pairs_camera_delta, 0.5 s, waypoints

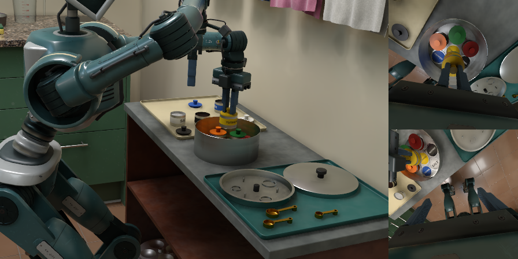R -7 -147 1553, -6 94 35, -1 35 -94, 110. L 107 -62 1727, -5 94 34, 78 25 -57, 16. Base. Camera 1441, 6 -94 -35

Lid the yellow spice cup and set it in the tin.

R: position x=+0 y=+0 z=+0 | L: position x=-2 y=+69 z=+25 rotation rx=+0.0 ry=+0.0 rz=+0.1 grip=-16 | base forward=+0 left=+0 turn_left=+0.0
